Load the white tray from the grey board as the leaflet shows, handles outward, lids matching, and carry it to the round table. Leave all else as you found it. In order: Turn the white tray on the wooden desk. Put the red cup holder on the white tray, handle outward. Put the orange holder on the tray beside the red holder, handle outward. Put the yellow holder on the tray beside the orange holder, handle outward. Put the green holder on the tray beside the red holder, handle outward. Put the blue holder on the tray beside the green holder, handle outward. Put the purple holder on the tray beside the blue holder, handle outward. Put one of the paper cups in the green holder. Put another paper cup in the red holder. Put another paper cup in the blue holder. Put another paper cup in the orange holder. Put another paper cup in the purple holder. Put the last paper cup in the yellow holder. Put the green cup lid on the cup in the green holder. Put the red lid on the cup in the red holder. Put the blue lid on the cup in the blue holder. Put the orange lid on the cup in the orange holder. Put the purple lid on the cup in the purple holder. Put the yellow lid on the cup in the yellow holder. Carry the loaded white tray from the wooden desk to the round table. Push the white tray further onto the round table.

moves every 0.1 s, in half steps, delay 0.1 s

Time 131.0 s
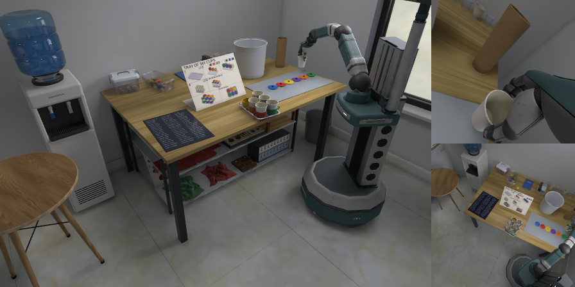C534 R663695841498600500482500598062t515507624i521584625m504584625e691623729

R433452422500486500500
R418484403498482500500t501506500i500496500
R411498393498480500500
R409500393498480500500
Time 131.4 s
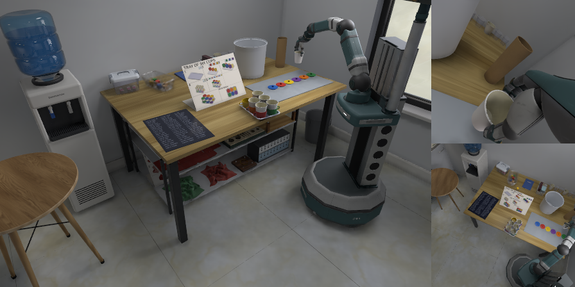C534 R651684826499600500472500596061t515507624i521584625m504584625e688612717

R409500393498478500500
R407500394498478500500
R405500392498476500500
R405502390498476500500t500506500i499495500m501497500
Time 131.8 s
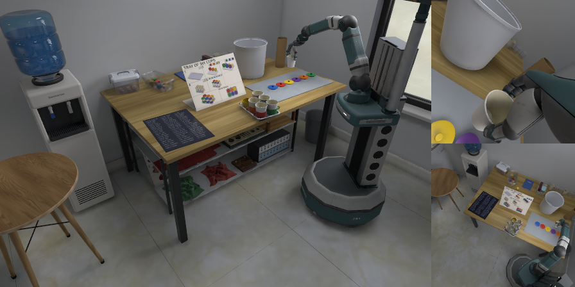C534 R632684803499600500457500590060t516508624i521583625m504584625e685604704

R405502390500474500500
R405500390500474500500
R405500392498474500500
R405502390498474500500
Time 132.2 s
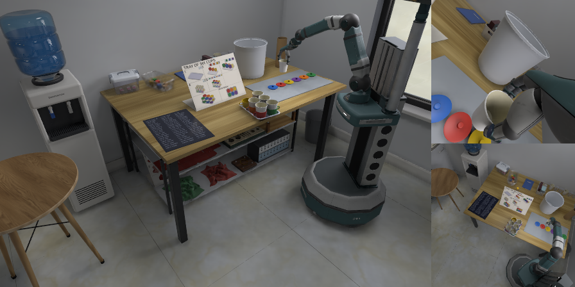C534 R613684781499600500441500581059t515508624i521582625m504583626e683600693

R405500390498474500500
R403500388498472500500
R403502388500472500500
R405502388500472502500
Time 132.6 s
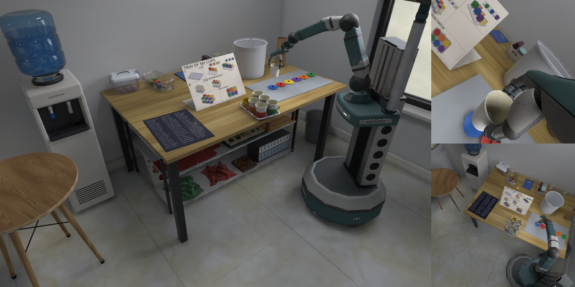C534 R592684755500600499424500566058t515509624i521582625m504582626e678599686

R405500388498474502500
R405500386498474500500
R405502386500472500500
R407502388500474502500
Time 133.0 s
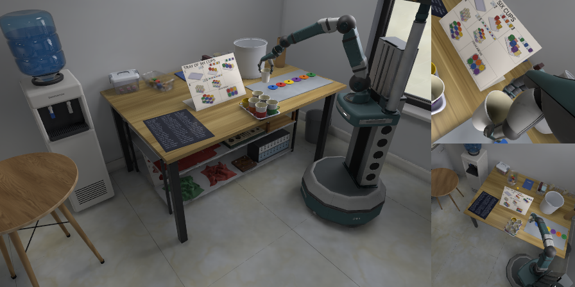C534 R575684735500600499414501551058t515509624i521582625m504582626e673600683

R407502388498476502500
R407500388498476500500
R415502397500478500500
R428506412500482502500
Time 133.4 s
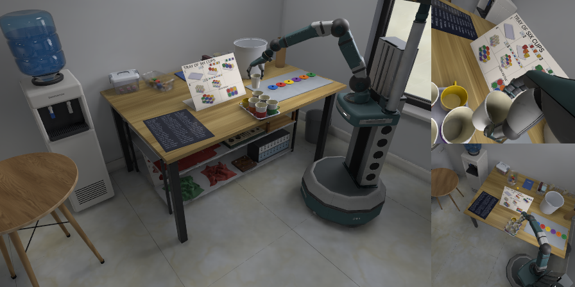C534 R556684713500600499406501535058t515509624i521582625m505582626e664604679

R448516435500488502500
R467524458500492502500
R485518477
hold
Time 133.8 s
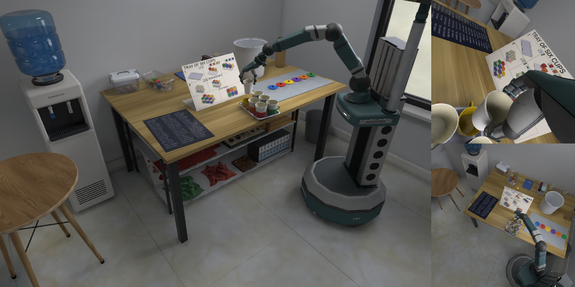C534 R545687699500600499403500525058t515509624i521582625m505582626e656608677

hold
hold
R498520500
R500542500
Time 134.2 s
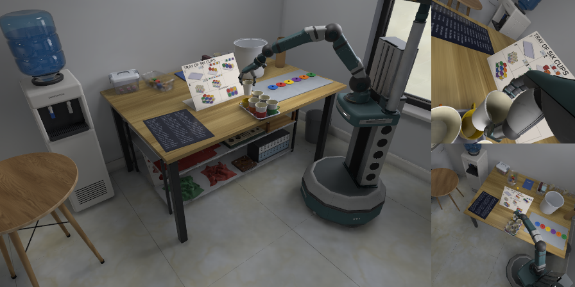C534 R544688698499600499403500524057t515509624i521582625m505582626e656608676

R500560500
R500568500
R500566500
R500556500
